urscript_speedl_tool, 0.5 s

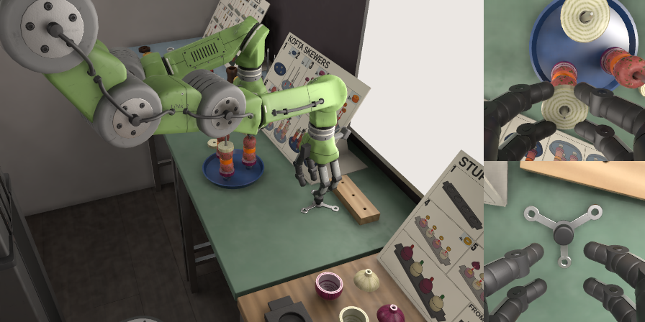R 176 719 873, 0 100 0, 56 0 -83, 34, tips 18 -25 146, 18 25 147, -18 25 146, -18 -25 147. L 15 652 1034, 0 100 0, -77 0 64, 16, tips 19 15 145, 18 -17 145, -18 -14 145, -18 17 145. Base. Camera 795, 0 59 80, 100 1 0

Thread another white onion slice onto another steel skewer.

speedl(in_tool([0.000, 0.000, 0.000, 0.00, 0.00, 0.00]), a=5) # right
rq_move(186) # right
set_thumb([0.000, 0.000, 0.000]) # right
set_index([0.000, 0.000, 0.000]) # right
set_middle([0.000, 0.000, 0.000]) # right
set_ring([0.000, 0.000, 0.000]) # right
speedl(in_tool([0.000, 0.000, 0.034, 0.00, 0.00, 0.00]), a=5) # left
rq_move(251) # left
set_thumb([0.000, 0.000, 0.000]) # left
set_index([0.000, 0.000, 0.000]) # left
set_middle([0.000, 0.000, 0.000]) # left
set_ring([0.000, 0.000, 0.000]) # left
set_base([0.000, 0.000, 0.000])
